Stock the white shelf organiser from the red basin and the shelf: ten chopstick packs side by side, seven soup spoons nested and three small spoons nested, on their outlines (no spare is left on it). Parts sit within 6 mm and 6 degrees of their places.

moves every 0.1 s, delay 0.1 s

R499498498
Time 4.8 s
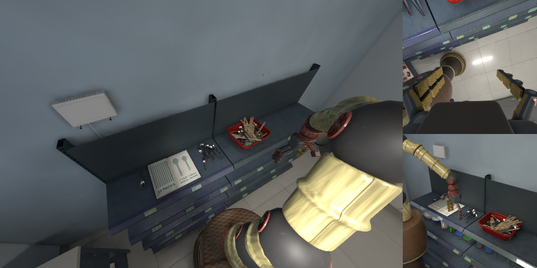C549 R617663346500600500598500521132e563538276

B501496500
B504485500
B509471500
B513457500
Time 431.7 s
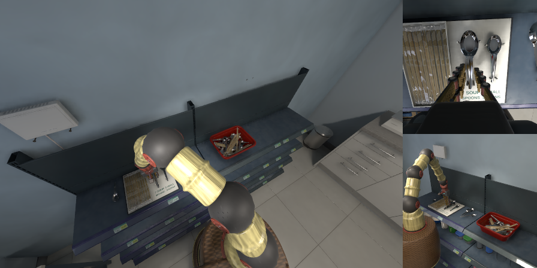C549 R420726346494599511588500547023e478575300

hold
hold
R501498499
R501498499500500500488
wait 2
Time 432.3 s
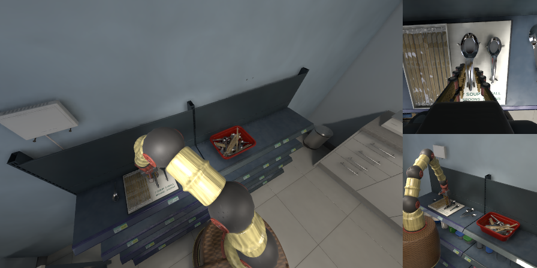C549 R420726346494599511588500547023e478575300

hold
hold
hold
hold
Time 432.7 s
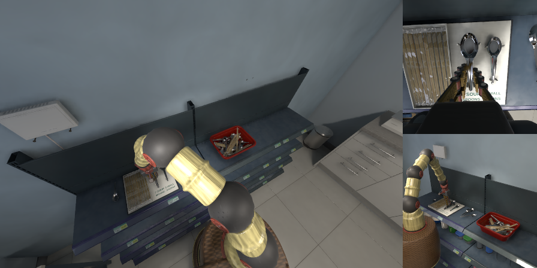C549 R420726346494599511588500547016e478575300

R501498499500500500494
hold
hold
R501497500
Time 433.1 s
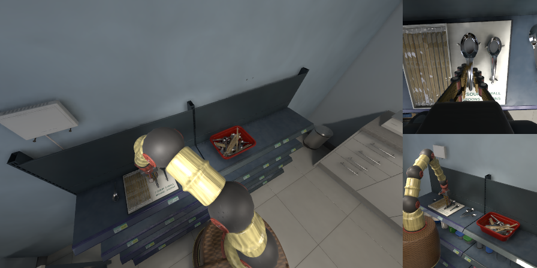C549 R420726346494599511588500547015e478575300

R500497501
R500498502
R500498502
R500498503
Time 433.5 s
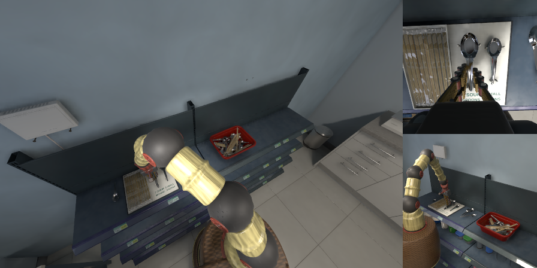C549 R419726347494599511588500547015e478575301

R499498503
hold
hold
hold
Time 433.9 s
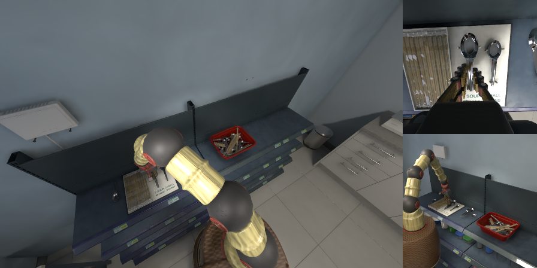C549 R419726348494599511588500547015e478576301

hold
hold
R502498499500501500500
R502499499500501500510
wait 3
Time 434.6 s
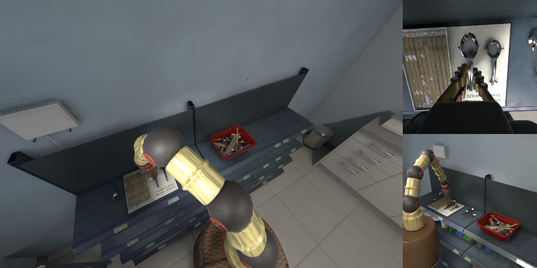C549 R419726348494599511588500547016e478576301

R501498500
hold
hold
hold
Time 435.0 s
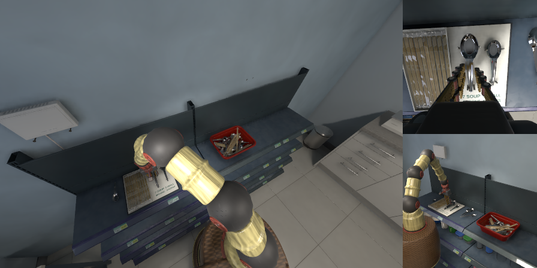C549 R419726348494599511588500547025e478576301

R501498499500500500486
hold
hold
hold
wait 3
